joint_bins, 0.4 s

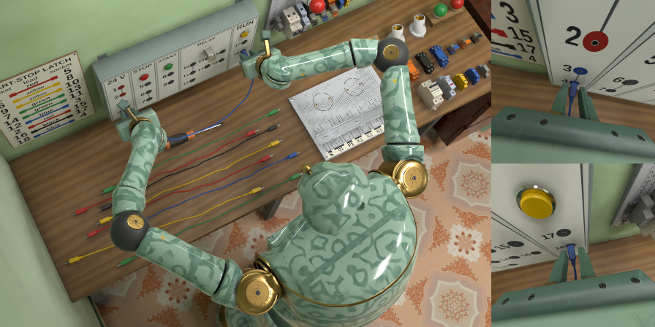R joints 125 33 -120 103 -142 73 -110, 648 -187 988, 69 -11 -71, -15 -99 0, 21. L joints 117 34 -122 88 -133 46 -124, 706 191 941, 70 -10 -71, -14 -99 0, 21. Torso joints 254. Base. Camera 16 493 2606, 21 -27 -94, -60 -79 10

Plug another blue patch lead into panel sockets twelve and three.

147 124 127 153 127 165 148 48 146 141 124 164 107 162 155 48 128 127 128 128
